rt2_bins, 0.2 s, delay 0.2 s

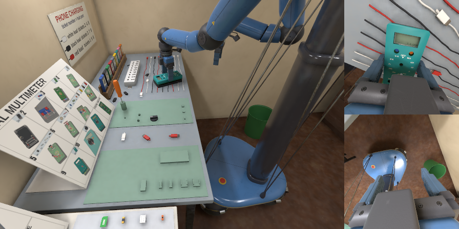R 266 -250 99, 0 0 -100, 0 -100 0, 94. L 522 -79 41, 0 0 -100, 72 -70 0, 79. Base. Camera 153 751 509, 30 -70 -65, -93 -36 -4

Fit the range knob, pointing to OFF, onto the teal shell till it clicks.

0 128 128 130 128 128 128 1 126 135 138 128 128 128 76 128 128 128
